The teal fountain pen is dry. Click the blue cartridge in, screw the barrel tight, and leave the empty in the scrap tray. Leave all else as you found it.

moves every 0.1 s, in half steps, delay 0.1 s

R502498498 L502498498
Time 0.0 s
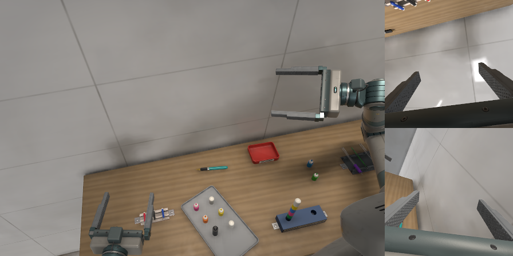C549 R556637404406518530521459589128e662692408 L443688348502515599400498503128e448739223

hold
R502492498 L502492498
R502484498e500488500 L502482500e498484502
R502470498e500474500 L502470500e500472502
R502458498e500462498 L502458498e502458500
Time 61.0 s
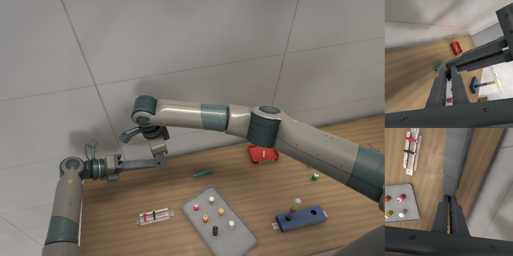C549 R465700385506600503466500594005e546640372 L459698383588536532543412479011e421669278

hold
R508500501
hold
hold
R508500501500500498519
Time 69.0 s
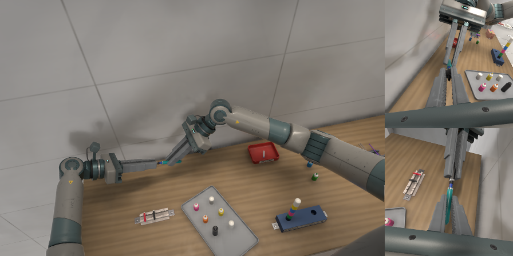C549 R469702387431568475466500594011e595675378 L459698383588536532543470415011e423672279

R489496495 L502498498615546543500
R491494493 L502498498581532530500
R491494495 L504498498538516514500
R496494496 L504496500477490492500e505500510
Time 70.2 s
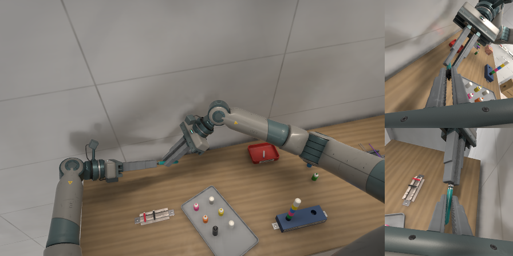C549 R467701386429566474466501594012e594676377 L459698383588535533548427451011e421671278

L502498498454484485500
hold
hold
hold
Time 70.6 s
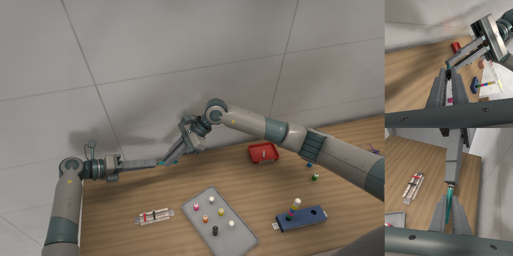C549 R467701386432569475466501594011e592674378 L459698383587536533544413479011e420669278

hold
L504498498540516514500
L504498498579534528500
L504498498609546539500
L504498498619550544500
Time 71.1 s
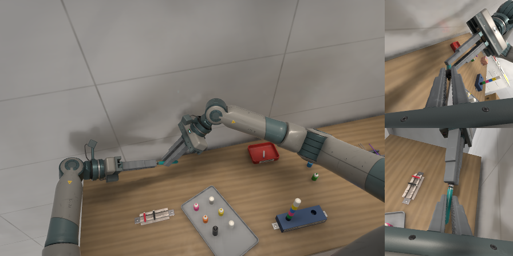C549 R467701386432569476466500594011e592674378 L459698383587536533547421460011e421670278

L504498498621550546500
L504498498623552546500
L504498498623552546500
L504498498623550546500e520518514
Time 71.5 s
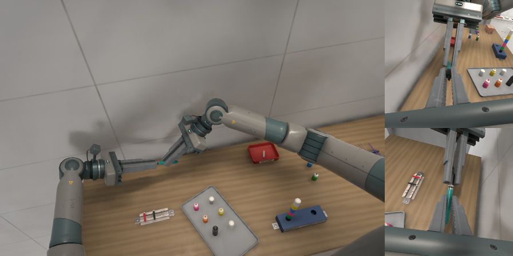C549 R467701386432569476466500594011e592674378 L459697383588536532541481411011e423673279

L502498500623550546500
L502498500623550546500
R502496498 L502498500623550546500
L502498498625548545500
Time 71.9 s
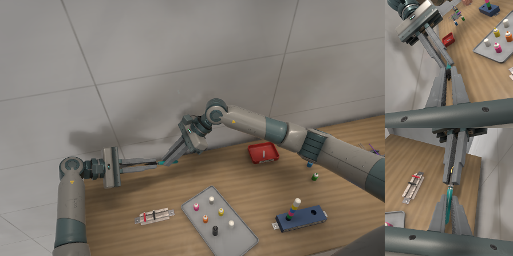C549 R467701386432569476466499594011e592674378 L459697383588536531508554416011e426676280

L502498498625548543500
L502498500625548543500e519516510
L502498500625550545500
L502498502625550545500
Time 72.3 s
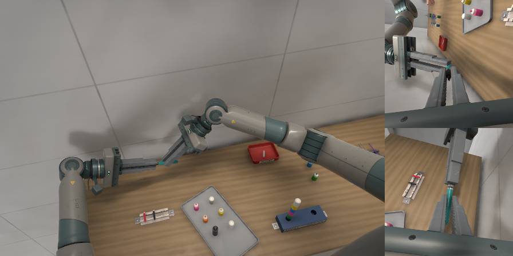C549 R467701386433570476466499594011e592673379 L459698383588536531471593475011e428678281

L504498500625550543500
L502496500623548544500
L502496500625548543500
L502496500625550543500e517512510
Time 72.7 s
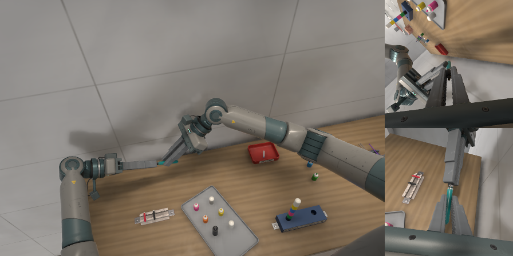C549 R467701386433570476466500594011e592673379 L459698383588536531452572551011e430679282

L504496500625550543500
L504496500623550544500
L504496500623550544500
L502496500617548540500
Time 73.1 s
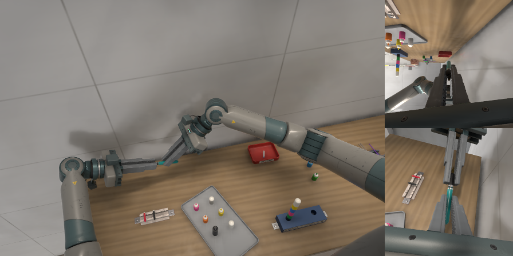C549 R467701386432570476466500594011e592674379 L459698383587537532464505593011e432682283

R502498498 L502496498585536529500
hold
hold
hold
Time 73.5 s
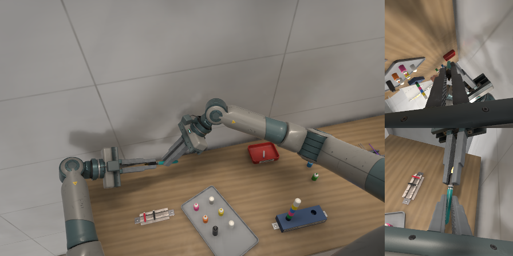C549 R467701386432569476466500594011e592674378 L459698383587536532488451586011e433682283

L504498500
hold
R504498500500498500510
R504498500500498500509
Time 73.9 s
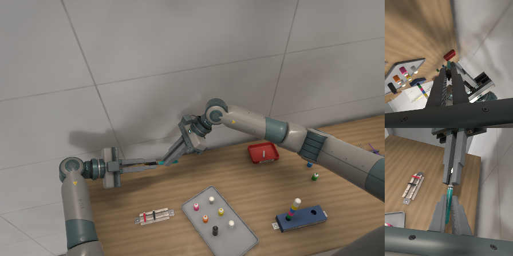C549 R467701386432570476466500594011e592674378 L459698383587536532489450586011e433682283

L504496498479492492500
L502496498441476478500e501498506
L502496498406460465500
L502498498385452457500
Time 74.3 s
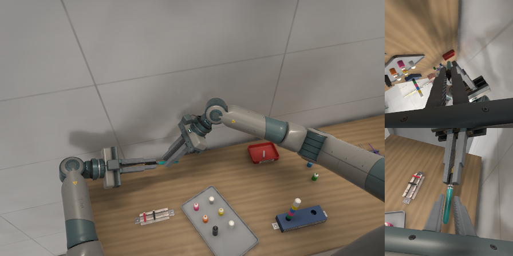C549 R467701386433570475466500594020e592673379 L459698383588536532480468592011e433682283

L502498498379450456500
L502498498377450456500
L502498500377450456500e494490503
L504498500377450456500
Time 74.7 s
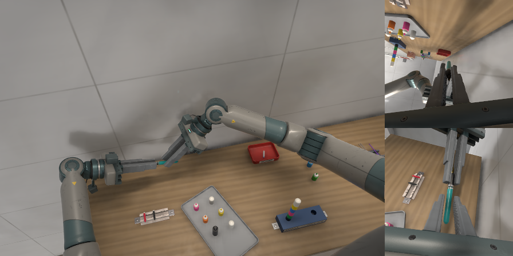C549 R467701386433570475466500594020e592674379 L459698383588536532455540579011e432681282

L504498500377450454500
L502496498377450456500
L502498498377448456500
L502498498377448456500
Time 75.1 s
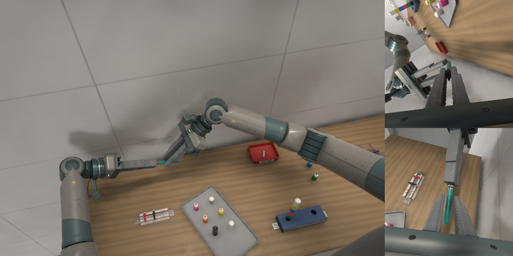C549 R467701386433570475466500594020e592673379 L459698383588536532458589517011e430680282

L504498498377448454500
L504496500377450454500e492488505
L502496500377450454500
L502498500377450456500
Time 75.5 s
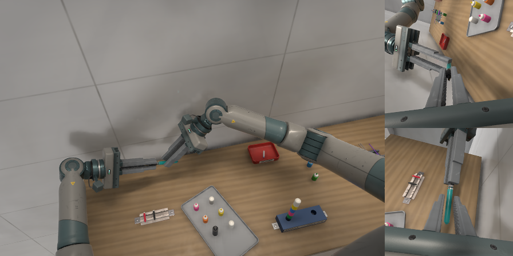C549 R467701386433570475466500594020e592674379 L459698383588535532488581443011e427678280

L502498498377450456500
L504498498377450456500
L502496498375450455500e490484505
L502496498375450455500
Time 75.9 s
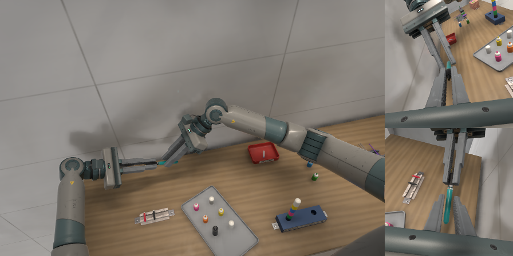C549 R467701386433570475466500594020e592674379 L459698383588536532526522406011e425675279

L502496500377450454500
L504498500377450456500
L502498500377450456500
L502498498377450456500
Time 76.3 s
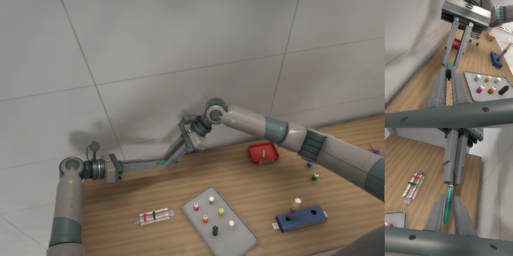C549 R467701386433570475466500594020e592674379 L459698383588536532547448429011e423672279

L502496498398458464500
L504498498435474476500
hold
hold
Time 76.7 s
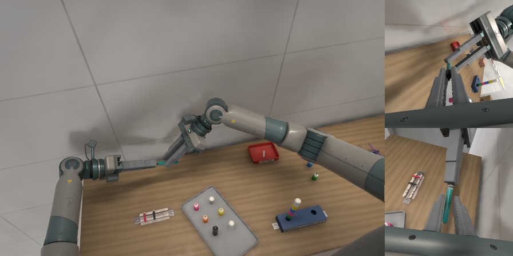C549 R467701386433570475466500594020e592674379 L459698383588536532544413477011e420669278

R504498500500500500480
hold
hold
hold
L502496498521510508500e511508509
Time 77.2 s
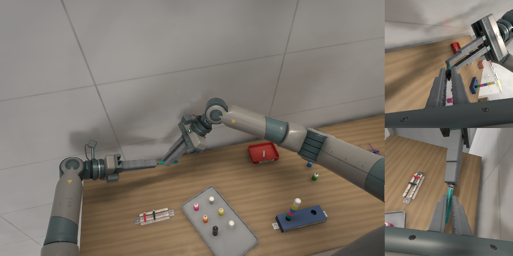C549 R467701386433570475466500594011e592674379 L459698383588536532543412479011e420669278

L502496498561526522500
L502498498596540534500
L502498498615548543500
L502498498621550544500
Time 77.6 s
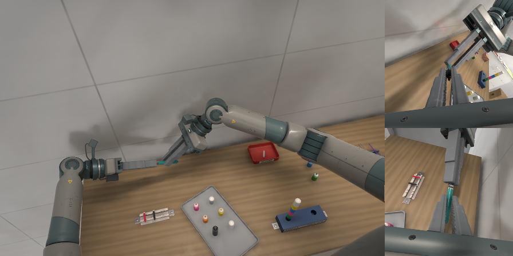C549 R467701386432569475466500594011e592674379 L459697383588536532548427452011e422671279

R502498498 L502498498621550546500
L502498498623550546500
L502498498623550546500
L502498498623550546500e521520512
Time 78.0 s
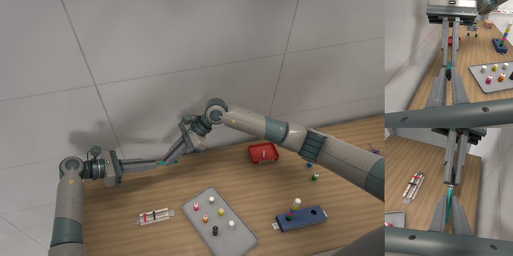C549 R467701386432569475466500594011e592674379 L459698383588536532537491408011e424673279

L502496500623550546500
L502496500623550546500
L502498500625550543500
L502498500625550543500
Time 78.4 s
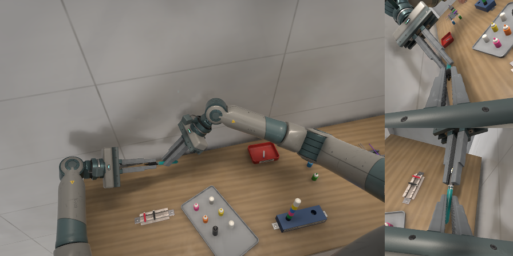C549 R467701386432569475466500594011e592674379 L459698383588536531503561421011e427676280

L502498498625548543500
L502496500625548543500
L502496500625548543500
L502496500625550543500
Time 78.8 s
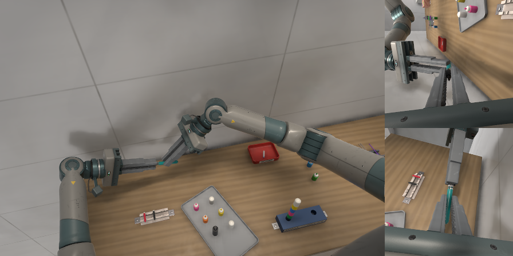C549 R467701386433570475465500594011e592673379 L459698383588536532467593485011e429678281

L502496500625550543500e519512512
L502496500625550543500
L502496500623550544500
L502496500623550544500
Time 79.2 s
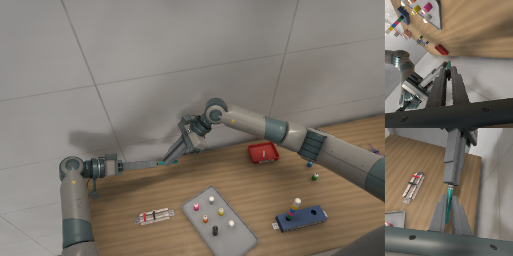C549 R467701386433570475466500594011e592673379 L459698383588536531452565559011e431680282

L502496498625550543500
L502496498625550543500
R502498498 L502496498625550543500e515510513
L502496500602542536500
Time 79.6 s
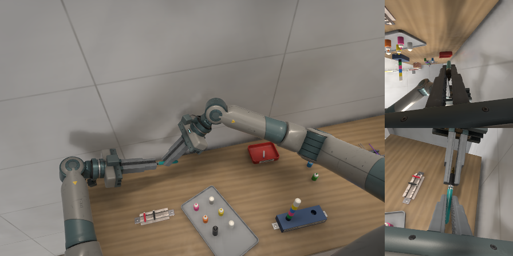C549 R467701386433570475466500594011e592673379 L459698383587537532467496594011e433682283

L502496500565526522500
hold
hold
hold
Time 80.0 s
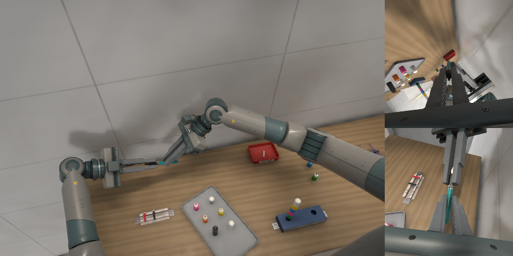C549 R467701386433570476466500594011e592673379 L459698383587536532489450586011e434683283

hold
R504498498500500502510 L504496498
R504498498500500502509
hold
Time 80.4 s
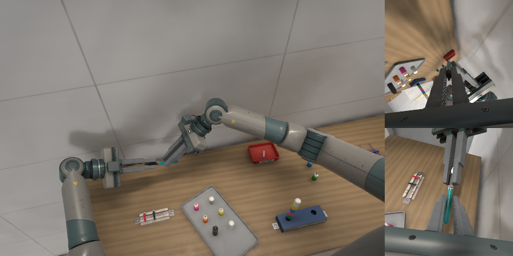C549 R467701386432570476466500594021e592673379 L459697383587536533489449586011e434683283

R502496500
L502498498494498499500
L502498498460484486500
L502498500421468472500
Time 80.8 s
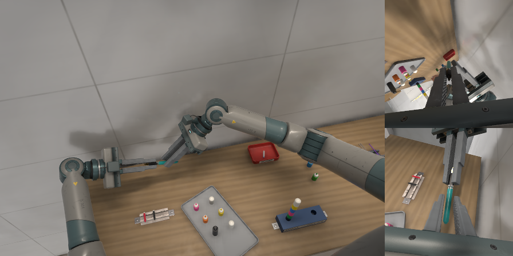C549 R467701386432569476466500594020e592674378 L459698383588536532488452587011e434683283

L502498500393456461500
L504498500381452458500
L502496498379450456500
L502496498377450456500e494492503
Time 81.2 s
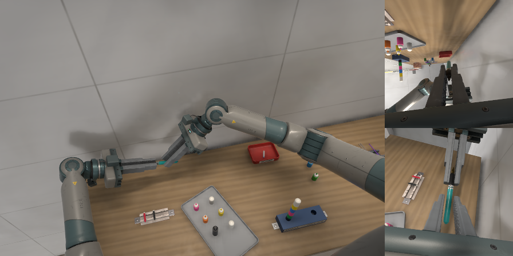C549 R467701386432569476466500594020e592674378 L459698383588536532461513591011e433682283

L502496498377450454500
L504498500377450454500
L504498500377450454500
L502498498377448456500
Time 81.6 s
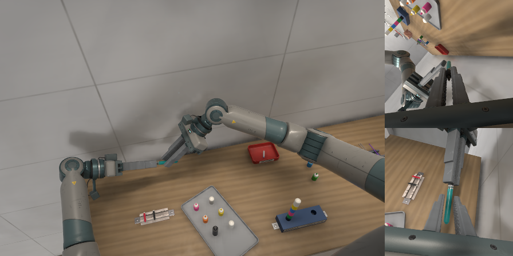C549 R467701386432569476466500594020e592674378 L459698383588536532453576544011e431680282

L502498498377448456500
L502498498377450456500
L504496498377450454500e492488505
L504498500377450454500
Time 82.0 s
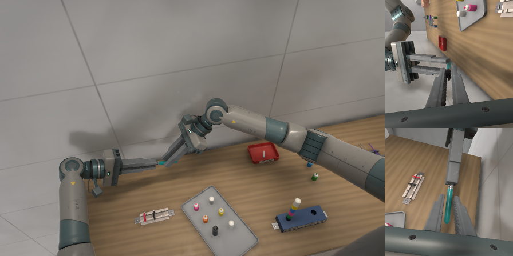C549 R467701386432569476466500594020e592674378 L459698383588536532474591469011e428678281

L502496500375450457500
L502498498375450457500
L502496498377450456500
L502498498377450456500
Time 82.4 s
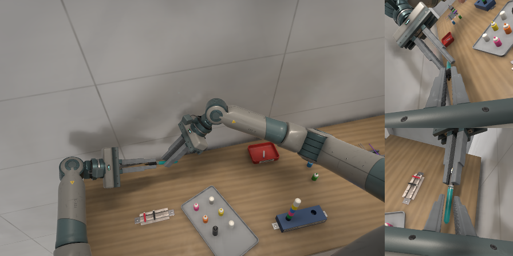C549 R467701386432569476466500594020e592674378 L459698383588536532512548413011e426676280

L502498498377450456500e490486503
L502498500377450456500
L504496500377450454500
L504496500377450454500
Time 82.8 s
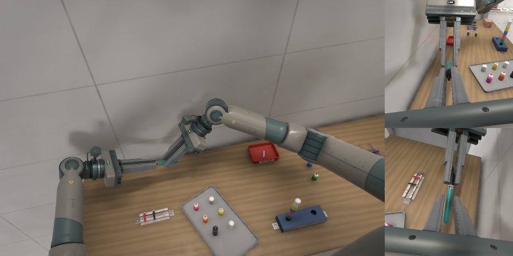C549 R467701386432569476466500594020e592674378 L459698383588536532542474413011e424674279

L502498498377448456500
L502498498383452458500
L502498498417466470500
L504496498454482483500
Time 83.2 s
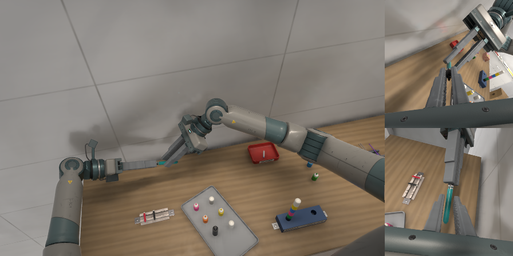C549 R467701386432569476466500594020e592674379 L459698383588536532546418466011e421670278

hold
R502498500500500500480 L502496500
hold
hold
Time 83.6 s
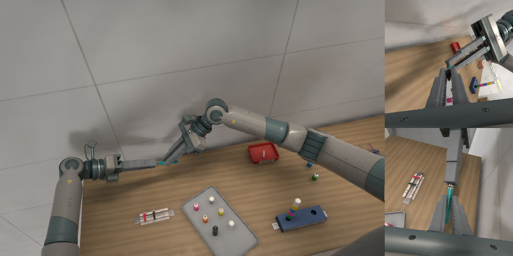C549 R467701386432569476466500594011e592674379 L459698383588536532543412479011e420669278

L504498498
L504498498506504503500
L504498498540518516500
L504498498579532530500e517518512
L504498498607544539500
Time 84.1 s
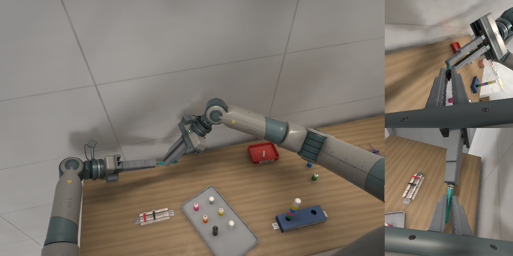C549 R467701386432569476466500594011e592674379 L459698383588536532545415473011e420669278

L504498498619548544500
L504498498621550546500
L504498498623550546500
L504498498623552546500
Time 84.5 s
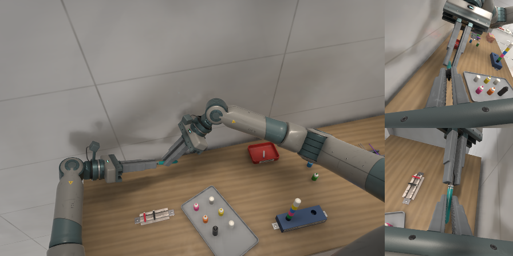C549 R467701386432569475466500594011e592674378 L459697383588536533545463419011e423673279

L504498500623552546500
R502496500 L502498500623550546500
L504498500623550546500e519518512
L502498498623550546500
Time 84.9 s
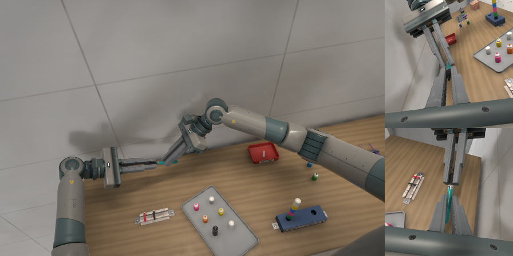C549 R467701386432569475466500594011e592674378 L459697383588536532518538409011e426675280

L502498498623550546500
L504498500623550544500
L502498500623550544500
L502498500625550543500
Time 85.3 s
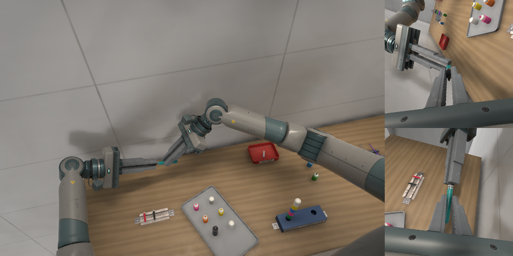C549 R467701386432569475466500594011e592674379 L459697383588536532479588457011e428678281

R502496498 L502498498625550545500
L504498498625550545500e519514510
L504498498625550543500
L504498500623550544500
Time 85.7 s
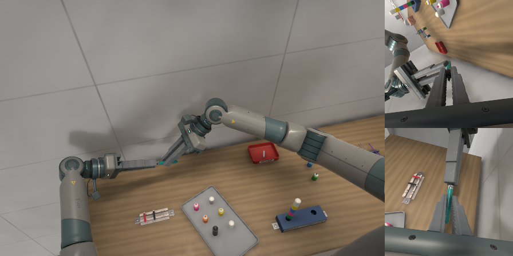C549 R467701386433570476466500594011e592673379 L459697383588536532454582533011e430679282

L504498500623550544500
L502498500623550544500
L502498500625550543500
L502498500625550543500
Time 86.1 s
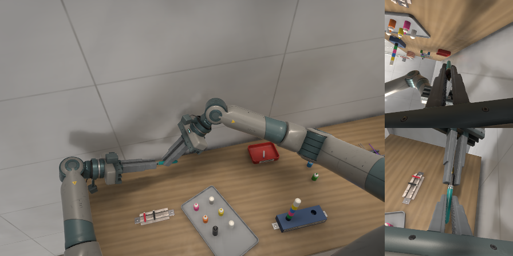C549 R467701386433570476466500594011e592673379 L459698383588536532458524587011e432681283

L504498498617548542500e513508513
L504498498584534532500
hold
hold
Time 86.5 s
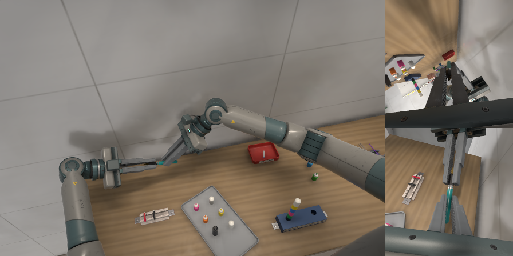C549 R467701386432570476466500594011e592674379 L459698383588536532485456589011e434683283

L504498500504502502500
hold
hold
hold
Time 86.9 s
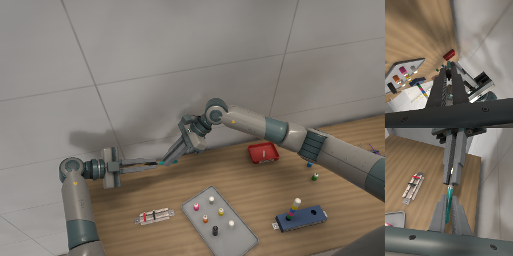C549 R467701386432570476466500594011e592674379 L459698383588536532489449586011e434683283

R502496498500500500510
R502496498500500500509
hold
L502496498
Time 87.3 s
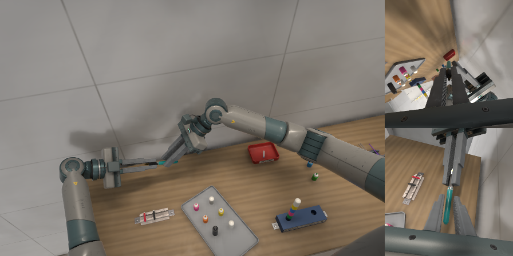C549 R467700386432570476466500594020e592673379 L459698383588536532489449586011e434683283

R502500498 L502496498479492492500
R500504498 L502496498439476478500
R500508498 L502498498406462465500
R498510498 L502498500385454459500
R498510498 L502498500379450456500
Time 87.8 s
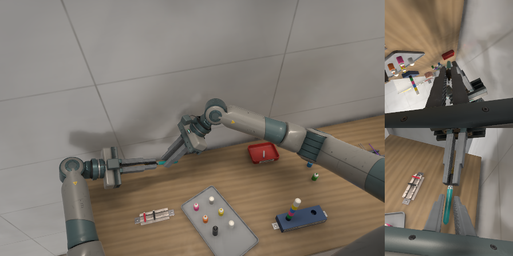C549 R466701386432570476466500594020e592674378 L459698383588536532476476594011e433682283

R498510496 L502496500377450456500e494490503
R500508496 L502496498377448456500
L502496498377448456500
L504498498377448456500
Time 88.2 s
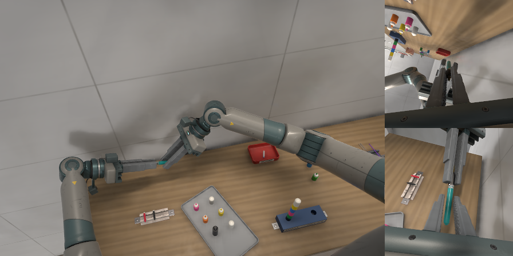C549 R466703385432570476466500594020e591674378 L459698383588536532453549574011e432681282

L504498498377450454500
R502498500 L504498500377450454500e494490505
L502498500377450454500
L502498500377450456500
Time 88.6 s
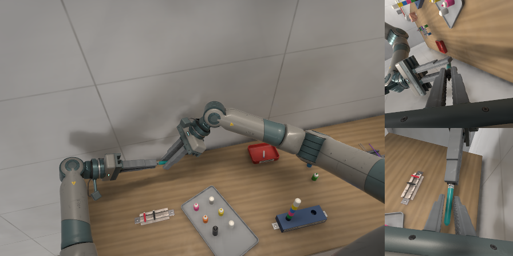C549 R465704385432570476466500594020e591675378 L459698383588536532460592507011e430679281

L502498498377450456500
L502496498377450456500
L502496498377448456500
L502496498377450456500e490486501
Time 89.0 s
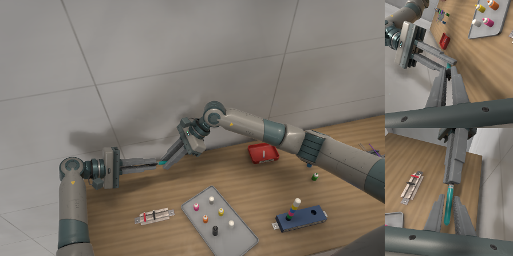C549 R465704385432570476466500594020e591675378 L459698383588536532493576436011e427677280

L504498500377450456500
L504498500377450454500
L504498498375450455500
L502498498375450457500
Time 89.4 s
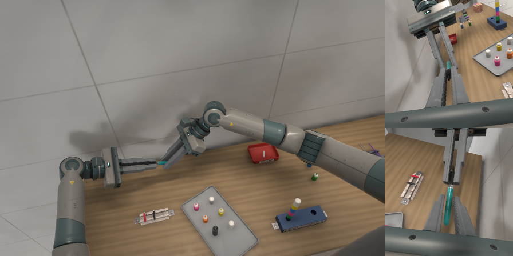C549 R465704385432570476466500594020e591675378 L459698383588536532530512405011e425675280

L502496498377450456500
L502498500377450456500e492484503
L502498498377448456500
L504496500398458462500
